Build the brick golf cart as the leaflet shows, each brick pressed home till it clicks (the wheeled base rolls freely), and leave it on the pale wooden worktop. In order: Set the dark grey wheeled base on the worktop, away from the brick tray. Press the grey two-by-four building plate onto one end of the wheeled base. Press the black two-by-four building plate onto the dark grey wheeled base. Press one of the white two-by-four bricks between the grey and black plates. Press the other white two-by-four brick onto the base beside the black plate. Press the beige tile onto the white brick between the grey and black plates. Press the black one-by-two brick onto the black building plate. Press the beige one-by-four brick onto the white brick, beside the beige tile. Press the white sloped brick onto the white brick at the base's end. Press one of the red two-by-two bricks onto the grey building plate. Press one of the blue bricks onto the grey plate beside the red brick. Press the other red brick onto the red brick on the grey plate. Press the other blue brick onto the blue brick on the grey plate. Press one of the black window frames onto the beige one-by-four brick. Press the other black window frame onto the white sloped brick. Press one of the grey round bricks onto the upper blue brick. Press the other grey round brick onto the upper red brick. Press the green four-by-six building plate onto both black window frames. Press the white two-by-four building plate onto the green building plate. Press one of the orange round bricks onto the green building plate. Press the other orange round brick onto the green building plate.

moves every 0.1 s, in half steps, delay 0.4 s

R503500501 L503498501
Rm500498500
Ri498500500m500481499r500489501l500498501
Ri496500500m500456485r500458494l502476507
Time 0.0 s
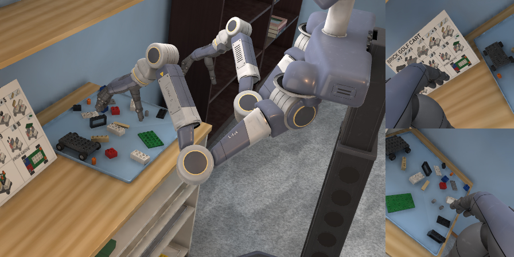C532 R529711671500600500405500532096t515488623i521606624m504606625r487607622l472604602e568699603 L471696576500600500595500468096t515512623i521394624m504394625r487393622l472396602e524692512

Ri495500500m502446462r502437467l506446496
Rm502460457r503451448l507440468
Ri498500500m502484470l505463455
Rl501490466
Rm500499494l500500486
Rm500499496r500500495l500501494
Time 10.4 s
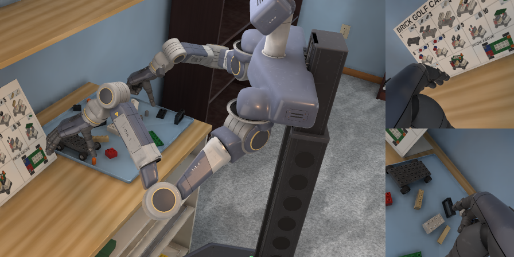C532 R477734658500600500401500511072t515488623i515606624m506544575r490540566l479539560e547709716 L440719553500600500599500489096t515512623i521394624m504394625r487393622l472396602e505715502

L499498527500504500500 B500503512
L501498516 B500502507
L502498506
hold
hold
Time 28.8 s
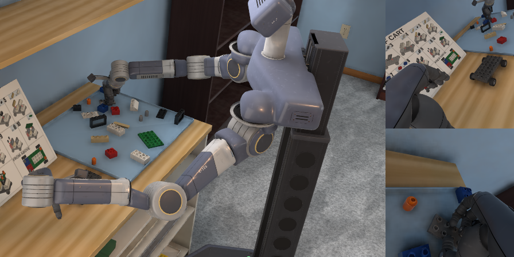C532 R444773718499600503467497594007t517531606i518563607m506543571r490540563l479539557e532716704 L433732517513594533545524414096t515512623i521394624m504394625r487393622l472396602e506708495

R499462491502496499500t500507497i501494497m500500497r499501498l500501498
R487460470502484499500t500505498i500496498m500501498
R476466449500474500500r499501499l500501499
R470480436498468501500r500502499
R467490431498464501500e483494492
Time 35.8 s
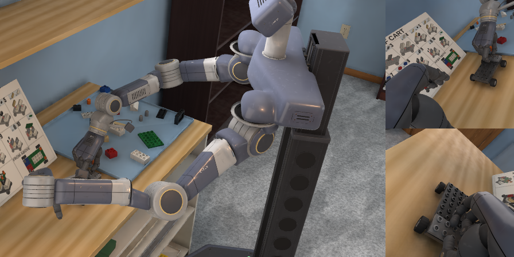C532 R446766587499600497456497410008t516532605i518564607m506545563r490543556l478542551e503712675 L433732517513594533545524414096t515512623i521394624m504394625r487393622l472396602e506708495

R505520508
R504512507
R503506505
R503502505
R503498505
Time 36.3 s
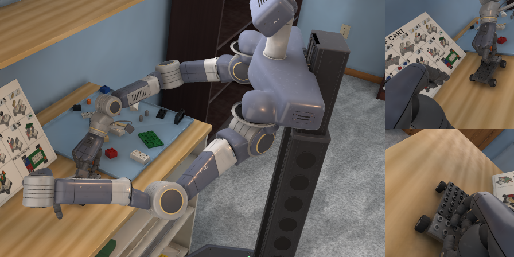C532 R446767587499600496456496410008t516532604i518564606m506545563r490543556l478541551e503712674 L433732517513594533545524414096t515512623i521394624m504394625r487393622l472396602e506708496

R502498503
hold
Rt502509496i502491496
Rt502506497i501494497
Rt502504498i501496498
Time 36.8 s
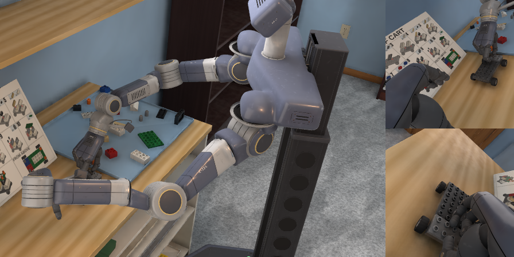C532 R447766588500600498456498410008t516531606i518563608m506545563r490543556l478541551e503712675 L433732517513594533545524414096t515512623i521394624m504394625r487393622l472396602e506708495

R501498502t500502499i500498499
Rt499500500i499500500
Rt500498500i500502500
Rt500497500i500503500
Rt500496500i500504500
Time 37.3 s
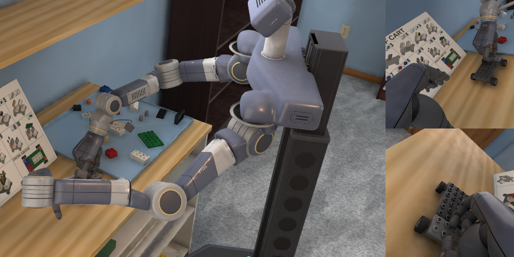C532 R447766588500600498456498410008t517531606i518563608m506545563r490543556l478541551e503712675 L433732517513594533545524414096t515512623i521394624m504394625r487393622l472396602e506708495

Rm500499505r500498503l500499503
Rt501499500m500498507r500499503
Rm500498508r500498506l501498506
R503494501m500500506r500499504l501499503
R503486501
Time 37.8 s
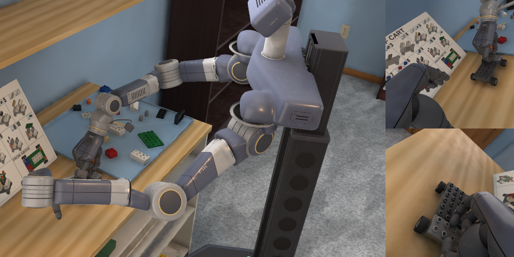C532 R447766588500600498456498410012t516528606i518566608m506545563r490543556l478541551e503712675 L433732517513594533545524414096t515512623i521394624m504394625r487393622l472396602e506708495

R504480507500502500500m500501502r500500502l500500502
R507474514500504500500
R517478537500512500500m500500501r500500502e515490538
R530492564500520500500r500500502l500500502e534496564
R540502584500526500500e552506576
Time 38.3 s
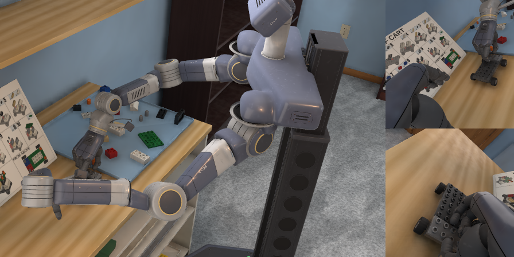C532 R447765587500600498456498410013t517527606i518567608m506544573r490541562l479539556e503711675 L433732517513594533545524414096t515512623i521394624m504394625r487393622l472396602e506708495

R543504591500528500500r500500502e564510575
R543502591500530500500r500499501e570512571
R543504591500530500500l501500500e575512563
R543504591500528500500e581512557
R544504593500528500500e585510549
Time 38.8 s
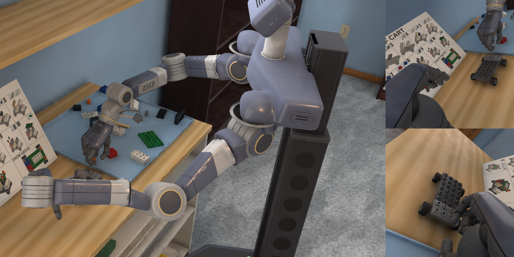C532 R451761598499600498446498416013t517527606i518567608m506544574r490541565l478539559e511710688 L433732517513594533545524414096t515512623i521394624m504394625r487393622l472396602e506708495

R544504593502530499500
R543504594502530499500
R541504592501530497500
R543504591499530498500e594500522
R543504591500528500500
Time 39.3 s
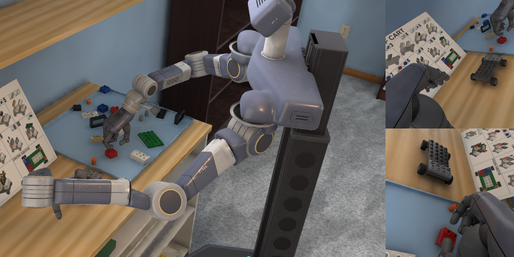C532 R464762626498600498422497437013t517527606i518567608m506544574r490540566l479539559e534714706 L433732517513594533545524414096t515512623i521394624m504394625r487393622l472396602e506708495

R543504591502528499500
R541504592502530499500
R543504594502530499500
R543504591500530500500e585484492
R543504591500530500500
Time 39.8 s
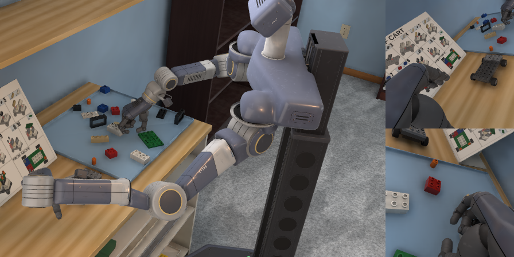C532 R475763650498600498409497460013t517527606i518567608m506544574r490540566l479539559e562715714 L433732517513594533545524414096t515512623i521394624m504394625r487393622l472396602e506708495

R543504591500528500500e572478486
R543504591502528499500e555436504
R542502590502530499500e529376526
R539502585500528500500e510360527
R532502570500522500500e502394513
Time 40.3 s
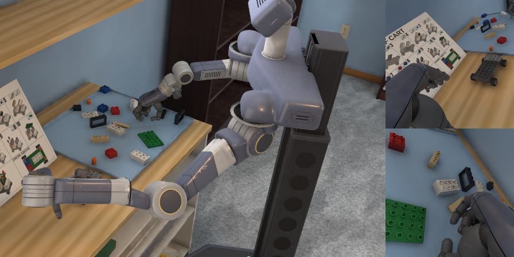C532 R486765675497600499401497488013t517527606i518567608m506544574r490540566l479539559e588713712 L433732517513594533545524414096t515512623i521394624m504394625r487393622l472396602e506708495

R523502550500516500500e496436505
R513500527500510500500e497468502
R507500510e498490501
Re496500501
hold
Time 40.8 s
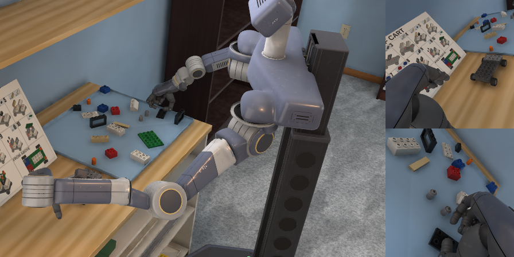C532 R498766702497600500401497516013t517527606i518567608m506544574r490540566l479539559e596685715 L433732517513594533545524414096t515512623i521394624m504394625r487393622l472396602e506708496

hold
R501508497
R499522496503498501500
R501530497e496534501
R502532499e496528501
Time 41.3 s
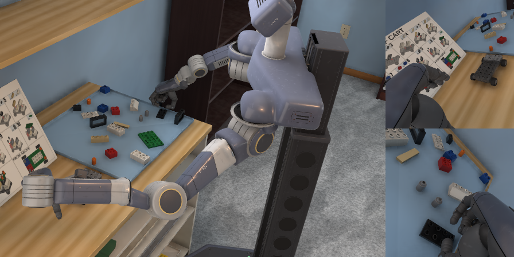C532 R500766705498600500402498521013t517527606i518567608m506544574r490540566l479539559e596681715 L433732517513594533545524414096t515512623i521394624m504394625r487393622l472396602e506708495

R502522499
R502508499
hold
hold
Rt500504501i500495500
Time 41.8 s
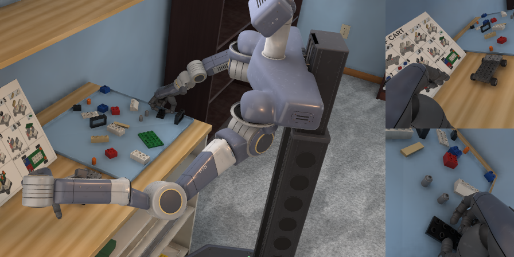C532 R500772705497600501402497520013t517527606i518567608m506544574r490540566l479539559e596687715 L433732517513594533545524414096t515512623i521394624m504394625r487393622l472396602e506708496

hold
Ri500500499
Rt501501499i501497498
Rt501503498i501495497m500500498r500500498l500500499
Rm500500497r500500497l500500497
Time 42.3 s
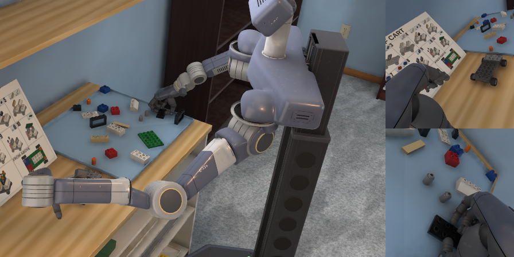C532 R499773705497600501402497520011t517529606i517566608m506544574r490540566l479539559e596688715 L433732517513594533545524414096t515512623i521394624m504394625r487393622l472396602e506708496

Rt501504499i500496499m500500497
Rt501505499m500500497r500500497l500500498
Rt501506499i501495499m500500497r500500497l500501498
Rt500507498i501494498m500500497r500500497l501501498
R499494498i501493497m500500497r500500497l501501498
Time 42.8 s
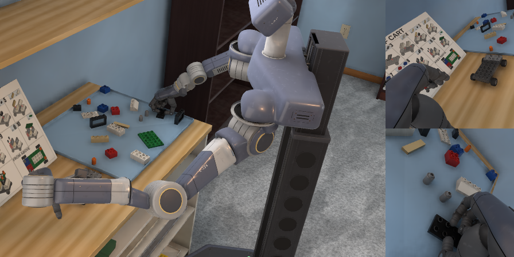C532 R500773705498600501402497520009t517530605i518563606m506544572r490540564l479539557e596688715 L433732517513594533545524414096t515512623i521394624m504394625r487393622l472396602e506708496

R499486496501498502500t501508497i502492497m500500497r500501498l500501498
R497474492503496501500i501493497m500500497r500501498l500500498
R494468480502494499500m500500497r499501498l500500498
R480474448500486500500m500501498l500501498
R467484424500478500500r500501498
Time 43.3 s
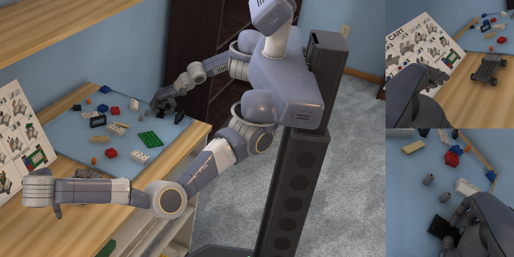C532 R499772704497600501402497520008t517531606i518562607m506544567r491540559l479540554e596688715 L433732517513594533545524414096t515512623i521394624m504394625r487393622l472396602e506708496

R460490409500474500500e437516520
R458492403500472500500t500508496i501492496m500500499r500501499
R458492403498472501500r499502499
R458492403498470501500
R458492403500470500500t501509496e401514505
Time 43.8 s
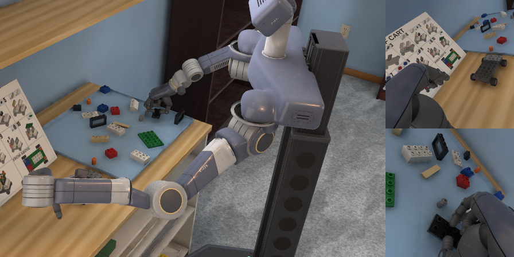C532 R495767694497600502400497509008t517531607i518562608m506545563r490541557l478542551e590686717 L433732517513594533545524414096t515512623i521394624m504394625r487393622l472396602e506708496

R458492403500472500500e396512499
R458492403498472501500e392506489
R458492403500472500500e394506484
R458490403500472500500e394506474
R458492403498472501500e396498465
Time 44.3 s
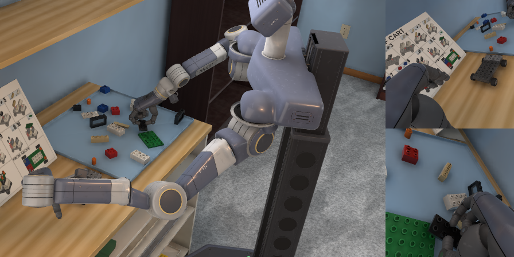C532 R481764664497600501402497478008t517531607i518562608m506545562r490543556l478542551e567691721 L433732517513594533545524414096t515512623i521394624m504394625r487393622l472396602e506708495

R459492405498472501500
R459490405498472501500
R459490405500472500500
R458492403501472502500e412490436
R458492403499472503500e421492430
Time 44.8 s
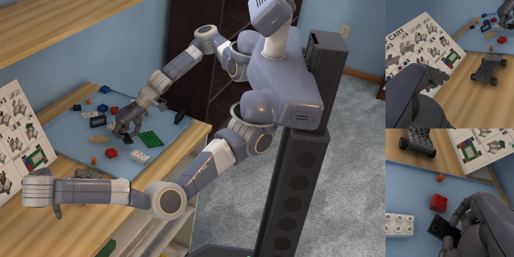C532 R469763637497600500412498452008t517531607i518562608m506545562r490543556l478542551e538692715 L433732517513594533545524414096t515512623i521394624m504394625r487393622l472396602e506708495

R459490405498472501500e430498426
R459492405498472501500e436502420
R459492405498472501500e443506420
R457492406498472501500 Le499500498
R457492406500472500500
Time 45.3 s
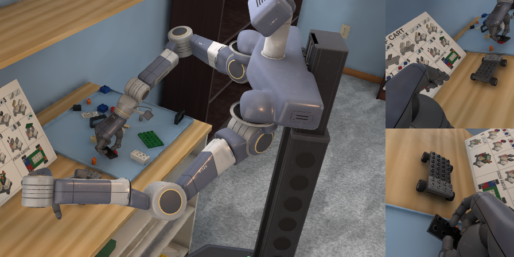C532 R457760610498600499428498430008t517531607i518562608m506545562r490543556l478542551e513690698 L433732517513594533545524414096t515512623i521394624m504394625r487393622l472396602e506708495

R461496411500474500500
R468508423498476501500
R479522454499484503500
R491530482
R499518498
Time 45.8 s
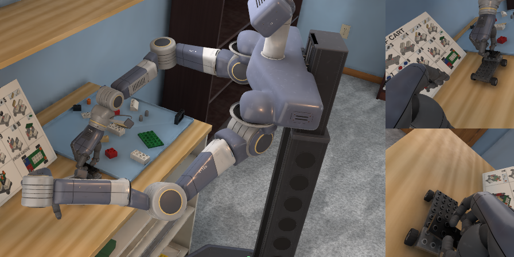C532 R444759582499600499450498413008t517531607i518562608m506545562r490543556l478542551e497692675 L433732517513594533545524414096t515512623i521394624m504394625r487393622l472396602e507708495

R502504503
hold
hold
hold
R500500500503498498500
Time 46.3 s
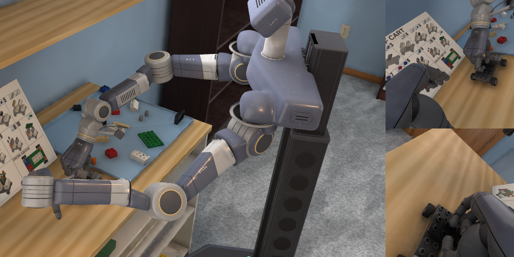C532 R440764573498600499458498409008t517531607i518562608m506545562r490543556l478542551e494699661 L433732517513594533545524414096t515512623i521394624m504394625r487393622l472396602e507708495

R498502501505496497500
R500504500
R503508501
R502504503500500500500t500509495i502492496
R502500503
hold
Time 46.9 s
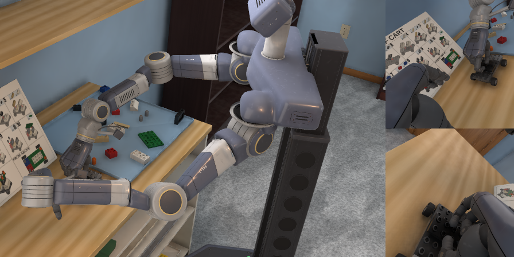C532 R440764573499600500460500408008t517531607i518562608m506545562r490543556l478542551e494699659 L433732517513594533545524414096t515512623i521394624m504394625r487393622l472396602e507708495

hold
hold
hold
R503508501i501491496
R503516501e499504491
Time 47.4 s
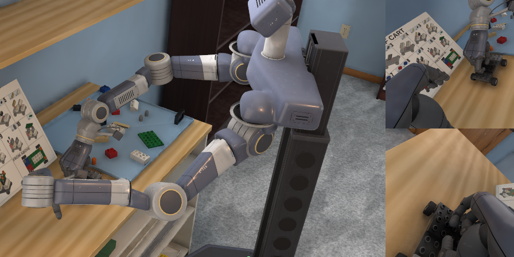C532 R440765573500600501460501408008t518531607i518562608m506545562r490543556l478542551e494700659 L433732517513594533545524414096t515512623i521394624m504394625r487393622l472396602e507708495

R502522503
R503530505
R503536505
R503536505
R505538508
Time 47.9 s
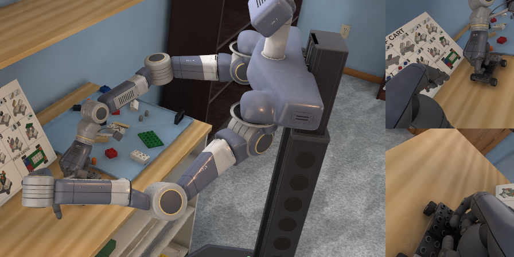C532 R440766573499600500460500408008t517531606i518563607m506545562r490543556l478542551e494700658 L433732517513594533545524414096t515512623i521394624m504394625r487393622l472396602e507708495

R505536508t501509498
R505528508
R505520508
R504514507
R504506507
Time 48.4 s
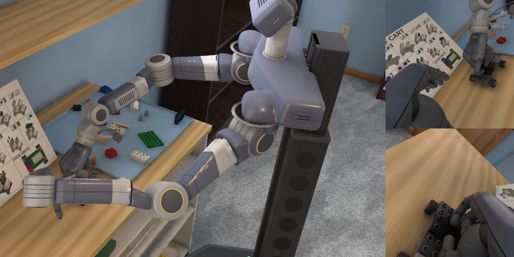C532 R439767572499600499460498408008t517532605i518564606m506545562r490543556l478542551e494701658 L433732517513594533545524414096t515512623i521394624m504394625r487393622l472396602e506708495

R504502507
R503498505
hold
hold
Rt501507497i501493497
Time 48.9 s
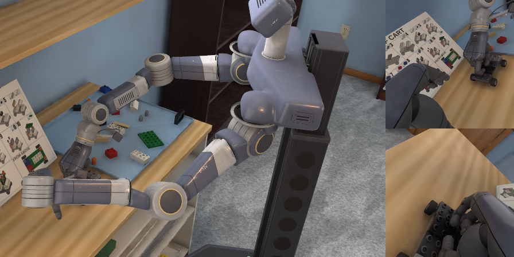C532 R439766573500600500460500408008t517531606i518563607m506545562r490543556l478542551e494700658 L433732517513594533545524414096t515512623i521394624m504394625r487393622l472396602e506708495

R501498502t500502499i500498499
Rt500499500i500501500
Rt500498500i500502500
Rt500496500i500504500
hold
